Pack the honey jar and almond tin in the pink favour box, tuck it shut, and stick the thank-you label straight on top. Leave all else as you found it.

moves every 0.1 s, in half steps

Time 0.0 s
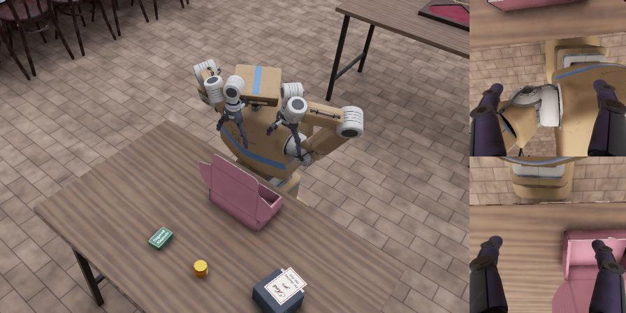C545 R505777554500600500573500432126t500426646i500574647e478738606 L554774544500600500427500568126t500575646i500426647e606732527

R500498503 L500496503
R500496503
R501490504e500494497 L501490504e499492498
R501482504e502486499 L501482504e499484498
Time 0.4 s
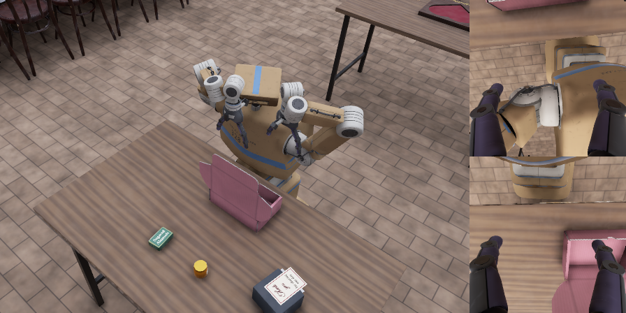C545 R505776554500600500573500432126t500426646i500574647e478738606 L554773544500600500427500568126t500575646i500426647e606732527

R501474504e503478500 L501472504e499476498
R501470504e503474500 L503468503e497470497
R501462504498500501500e504468499 L503462503e497464497
R500454503e504464499 L500454503498500501500e496458495
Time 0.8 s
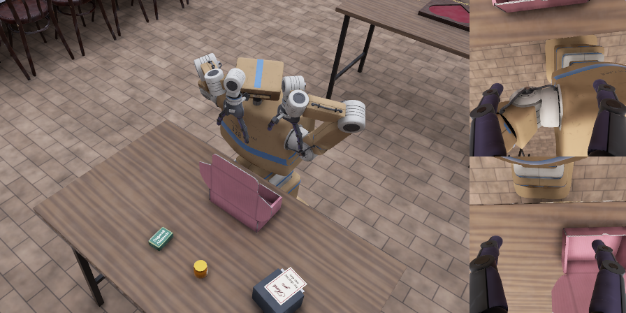C545 R505769554500600500573500432126t500426646i500574647e479732607 L555766544500600500427500568126t500575646i500426647e606726527

R500450503e503464497 L500446503e499458496
R500442503e503462497 L500440503e502460496
R501448504e503462497 L500448503e499460496
R501454504e504462499 L501454504e497460497
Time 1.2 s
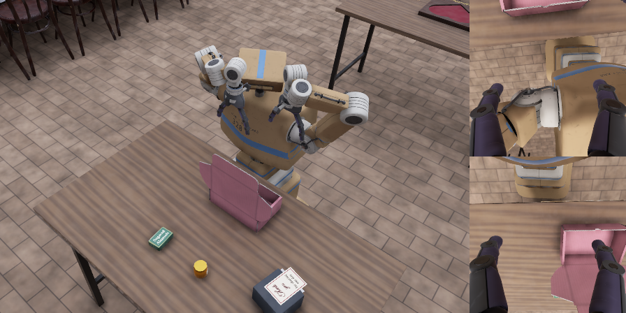C545 R505758554500600500573500432126t500426646i500574647e480723607 L555755544499600500427500568126t500575646i500426647e606717527

R502454506498500501500e505460503 L500456503e497458497
R505450509497500503500e507458505 L500454503e497458497
R505450509e508456506 L501456504e496458498
R505450509497500503500e508456506 L503456503e499458498
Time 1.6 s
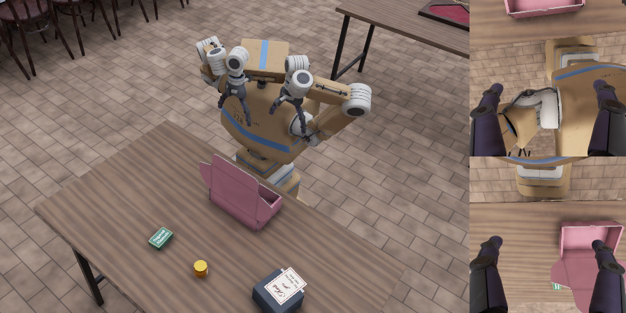C545 R506749555499600499573500432126t500426646i500574647e481714608 L555747545499600500427500568126t500575646i500426647e606708527

R505452509e508456506 L501456502e500458500
R506450511497500503500e507456505 L503454503e503458503
R506450511e507456505 L504454507e504456505
R506448511497500503500e507456505 L505450509498500501500e505456506
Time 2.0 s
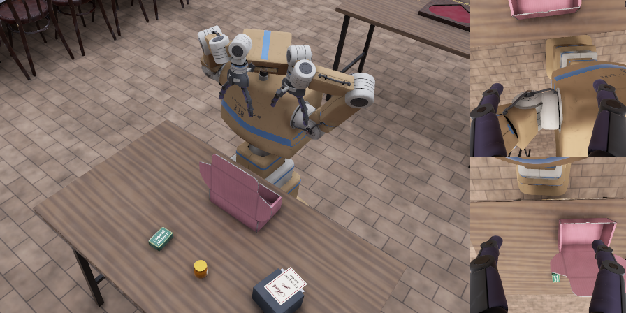C545 R507738557497600497573500432126t500426646i500574647e483704610 L556737545499600500427500568126t500575646i500426647e607699528

R505448509e507454505 L505450509497500503500e505456506
R505448509498500501500e507456505 L505450509497500503500e508456506
R504450507498500501500e507456505 L505452509e508458506
R504452507497500503500e507458505 L504452507498500501500e507458505
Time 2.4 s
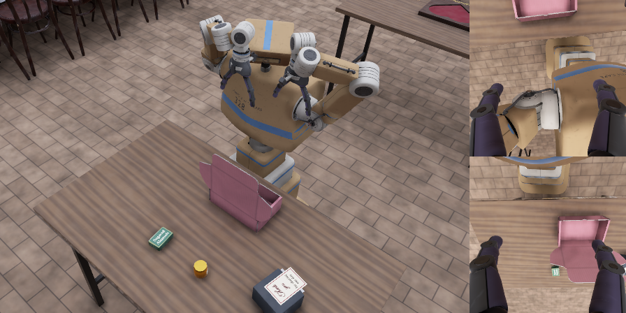C545 R508727558496600495573500432126t500426646i500574647e485694612 L557727546498600498427500568126t500575646i500426647e608689530

R504452507e505458503 L504454507497500503500e505458503
R505454509498500501500e505458503 L504456507e504458505
R505450509498500501500e505458503 L505452509498500501500e507458505
R504450507e505458503 L505452509498500501500e507458505
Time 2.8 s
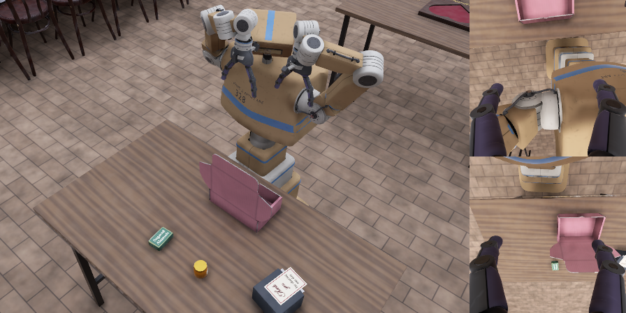C545 R509717559494600494573500432126t500426646i500574647e486685613 L557717547496600497427500568126t500575646i500426647e610680531

R504454507498500501500e504458502 L504454507e505458503
R504454507497500503500e504458502 L504454507498500501500e505458503
R502454509e504458502 L502454506498500501500e504458502
R502454509e503458503 L502454506498500501500e504458502
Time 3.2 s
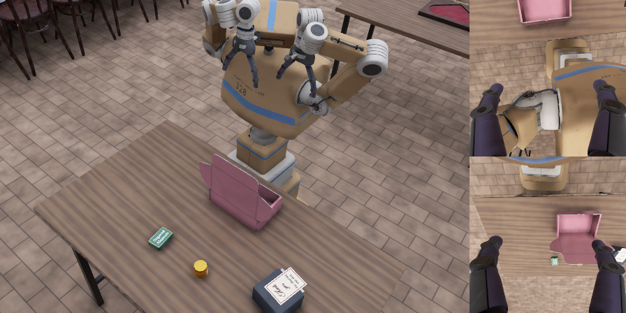C545 R510708559493600493573500432126t500426646i500574647e487675614 L558708548495600496427499568126t500575646i500426647e611671532

R502454506e504458502 L502454506498500501500e505458503
R502452506498500501500e504458502 L504454507e505458503
R504452507e504458502 L504452507498500501500e504458502
R504452507498500501500e504458502 L504452507e504458502
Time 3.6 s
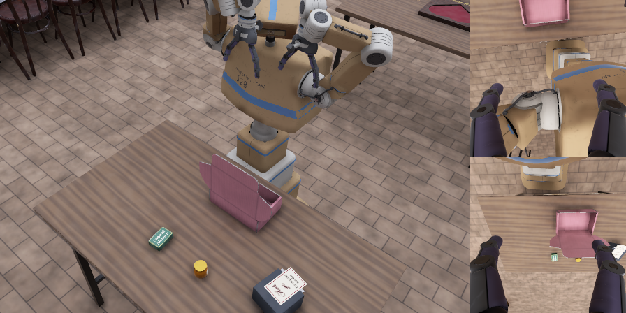C545 R510698560493599492573500432126t500426646i500574647e488666615 L559699548494600495427499568126t500575646i500426647e612662533

R502452506e504456502 L502454506498500501500e503458503
R502454506498500501500e503458500 L502454506e503458503
R501454507e501456502 L502454506e501456502
R501454507e501456502 L502454506498500501500e501456502
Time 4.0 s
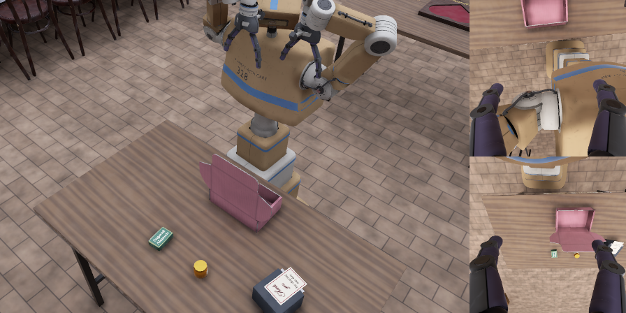C545 R511690560492599492573500432126t500426646i500574647e489657616 L559691549494600495427499568126t500575646i500426647e612653534

R502454506e503456503 L501456504e500456500
R502462506498500501500e504458502 L501462504e497458500
R501468504e501460502 L501468504e497460500
R501478504e500474500 L501476504e497472500
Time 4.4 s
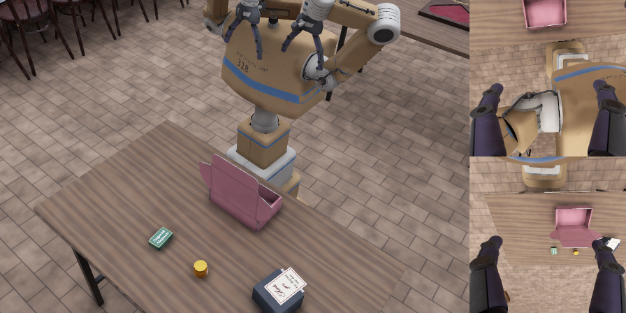C545 R511682561491599491573500432126t500426646i500574647e489647617 L559682549493600494427499568126t500575646i500426647e612644534

R499484506e499488498 L499484506e499486498
Re499498498
hold
hold
hold
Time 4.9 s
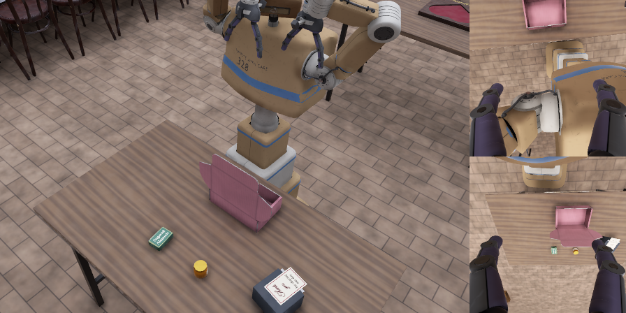C545 R511681561491599491573500432126t500426646i500574647e489646617 L559681549494600494427499568126t500575646i500426647e612642534

B500501499
R500498503 B501508492
B502520478
B503533463
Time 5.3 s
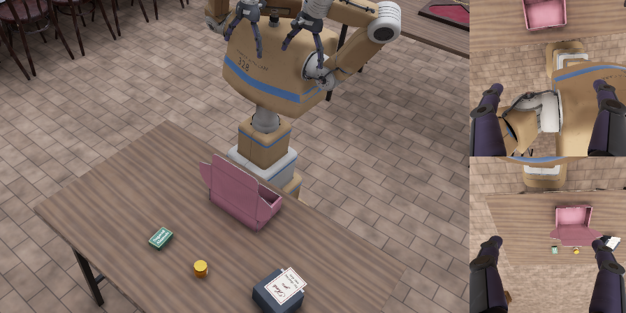C545 R511681560491599491571500430126t500426646i500574647e492646615 L559681547494600494429500570126t500575646i500426647e612642529

B504544451
B505552442
B506554440
B506550444
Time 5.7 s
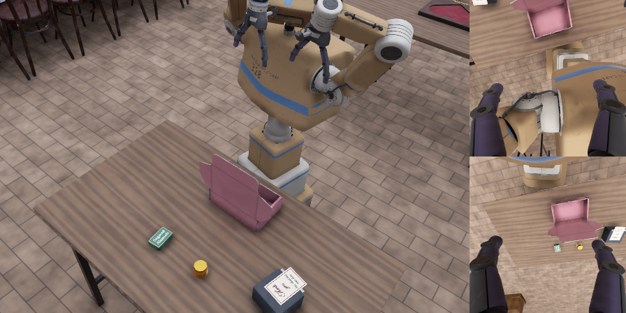C545 R517681548490599493559500419126t500426646i500574647e505646607 L563681528492600496441499581126t500575646i500426647e611642504

B505545450
B503533463
B502520479
hold
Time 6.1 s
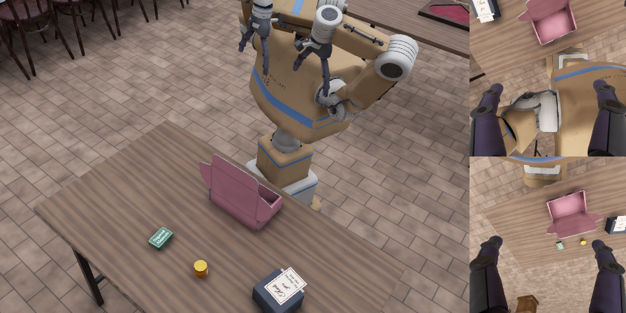C545 R519680540489599494550500413126t500426646i500574647e514645601 L562681515492600496450499587126t500575646i500426647e607642486

hold
hold
hold
hold
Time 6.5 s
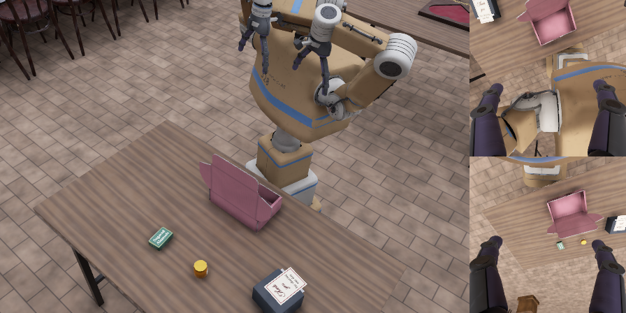C545 R518680541489599494549500413126t500426646i500574647e514646600 L561681516492600496450500587126t500575646i500426647e607642485

hold
hold
hold
hold
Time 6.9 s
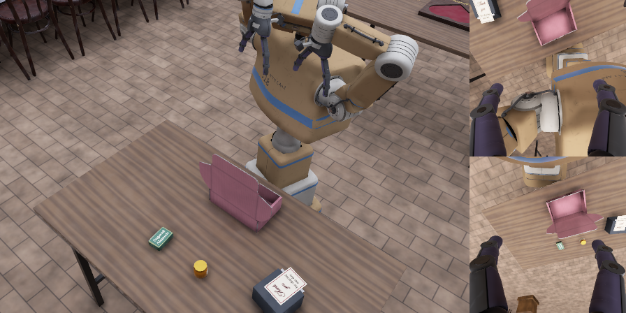C545 R519681540489599494550500413126t500426646i500574647e514646600 L562681515492600496450499587126t500575646i500426647e608642485

hold
R498504507502514490500t500501500 L509498498512494496500t500499500i500501500
R492510509506530482500t500504501i500494502 L518500493526486491500t500496501i500507502
R486516511510546474500t500503500i500497500 L524500491541480487500t500497500i500503500
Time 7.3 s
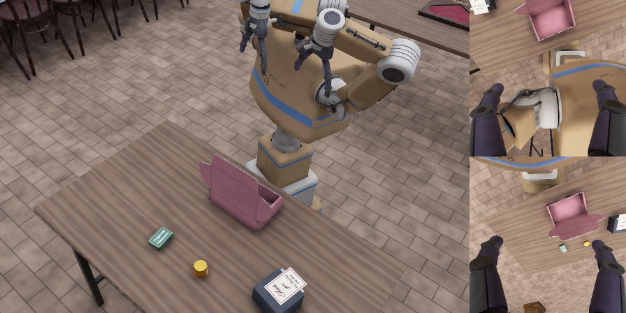C545 R518682541495600497540499409126t500427646i500573647e512646600 L563681515495600505446493584126t500573646i500428647e609645481

R482520512512556467500t500505502i500491503 L525500490551476484500t500495502i500508503
R477520513513562466500t500501499i500499499 L518498490557476484500t500499499i500500499
R476522515515562467500t500504501i500494502 L512496493557476484500t500496501i500506501
R475526513517564468500t500501499i500501498 L506492492558476486500t500499499i500499498
